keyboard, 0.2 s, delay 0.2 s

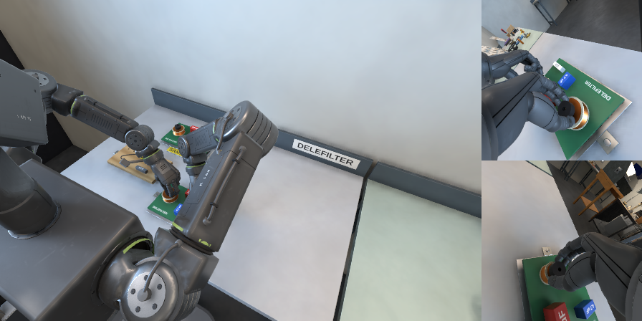R -93 675 450, 1 100 0, 27 0 -96, 24, tips 13 21 105, 20 57 105, 6 57 106, -8 34 56, -18 33 50. L -228 675 501, 0 100 0, -79 0 62, 24, tips 12 -20 105, 20 -56 106, 5 -56 105, -8 -33 55, -18 -33 50. Base. Camera 731, 2 72 69, 100 -2 0

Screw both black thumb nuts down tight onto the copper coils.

R> d1 e4 x18 thumb 0 3 -1 index 0 -1 0 middle 0 -1 -1 L> e4 x18 thumb -1 -1 0 index 0 1 -1 middle 0 1 0 ring 0 0 -1 little 1 -1 -1
